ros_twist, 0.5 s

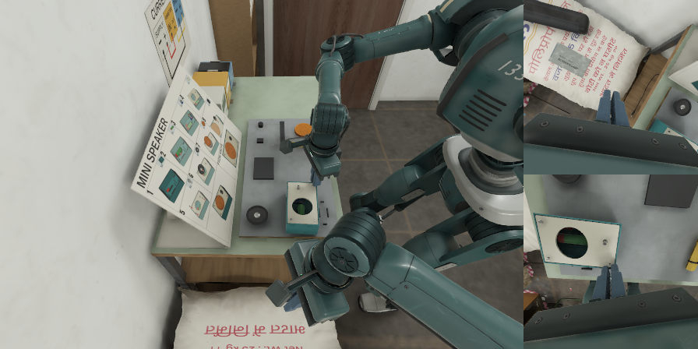R 408 51 905, 0 -1 -100, 31 -95 0, 4. L 488 369 972, 33 10 -94, 31 -95 0, 4. Base. Camera 517 496 1489, 5 -62 -78, -100 -4 -3

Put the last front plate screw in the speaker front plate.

right_twist: {linear: {x: 0.000, y: 0.000, z: -0.012}, angular: {x: 0.00, y: 0.00, z: 0.00}}
right_gripper: {position: 0.000}
left_twist: {linear: {x: 0.000, y: 0.000, z: 0.000}, angular: {x: 0.00, y: 0.00, z: 0.00}}
left_gripper: {position: 0.007}
cmd_vel: {linear: {x: 0.000, y: 0.000}, angular: {z: 0.000}}
